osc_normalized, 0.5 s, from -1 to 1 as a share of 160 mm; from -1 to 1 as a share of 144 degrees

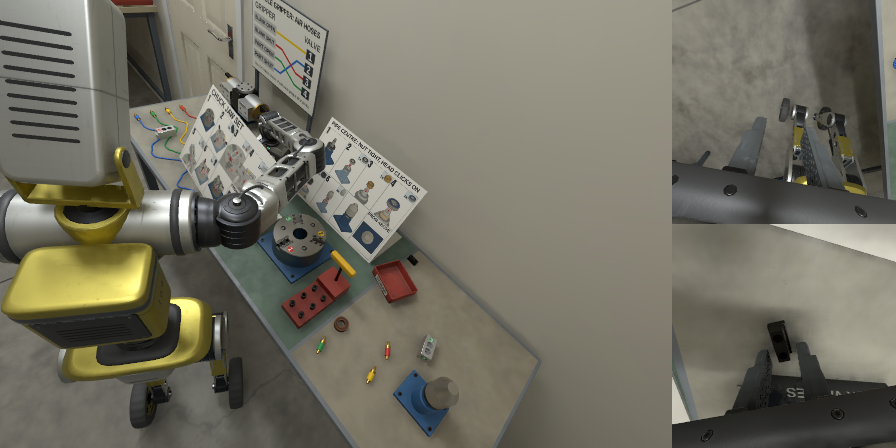R 576 -354 22, 13 -11 -99, 63 78 0, 27. L 359 269 316, 0 0 -100, -1 -100 0, 37. Base. Camera -353 -231 820, 59 -30 -75, -21 -95 21

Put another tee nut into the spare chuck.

[-0.016, 0.014, 0.120, 0.000, 0.000, 0.000, 1.00, 0.000, 0.000, 0.000, 0.000, 0.000, 0.000, 0.32, 0.000, 0.000, 0.000]
